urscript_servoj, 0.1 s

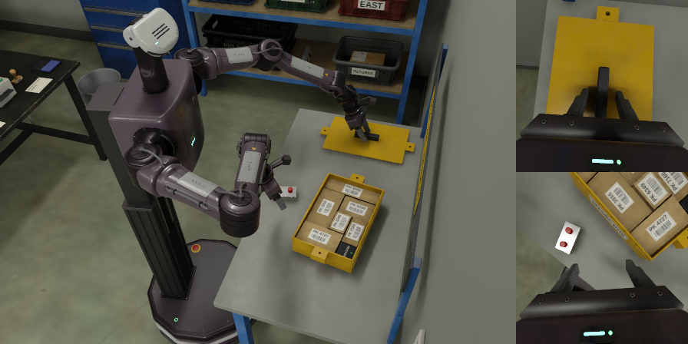R joints 90 29 -102 125 -72 -22 -30, 381 -31 152, 25 15 -96, 53 -85 0, 86. L joints 78 39 -118 40 -28 19 -84, 695 428 33, 46 -10 -88, -22 -98 0, 50. Torso joints 800. Base. Camera 540 -978 1305, -15 67 -73, 99 14 -7
servoj([1.5747, 0.5132, -1.7772, 2.1734, -1.2546, -0.3797, -0.5205]) # right
rq_move(55) # right
servoj([1.3534, 0.6846, -2.0637, 0.6999, -0.4849, 0.3310, -1.4574]) # left
rq_move(139) # left
set_torso([0.800])
set_base([0.000, 0.000, 0.0000])

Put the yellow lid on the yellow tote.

servoj([1.3459, 0.6802, -2.0628, 0.6920, -0.4810, 0.3340, -1.4568]) # left
rq_move(232) # left
set_base([0.000, 0.000, -0.0001])
